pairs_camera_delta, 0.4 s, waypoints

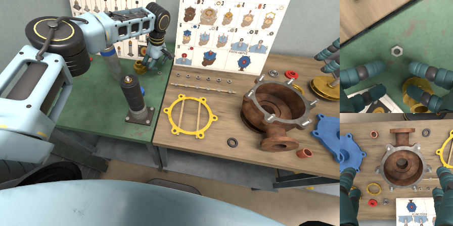R 365 -89 254, 0 53 85, -98 -18 11, 112, tips 19 -66 131, 19 66 131, -19 66 131, -19 -66 131. L -66 -220 651, -11 45 89, -64 65 -40, 27, tips 18 22 109, 19 -21 109, -19 -21 109, -19 21 109. Base. Camera 1289, 0 -53 -85

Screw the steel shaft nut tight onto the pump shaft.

R: position x=+0 y=+0 z=+0 index index_x=+0 index_y=+0 index_z=+0 | L: position x=+0 y=+18 z=+26 rotation rx=-0.6 ry=+0.2 rz=+0.5 grip=-1 thumb thumb_x=+0 thumb_y=+0 thumb_z=+0 index index_x=+0 index_y=+0 index_z=+1 middle middle_x=+0 middle_y=-1 middle_z=+0 | base forward=+0 left=+0 turn_left=+0.0
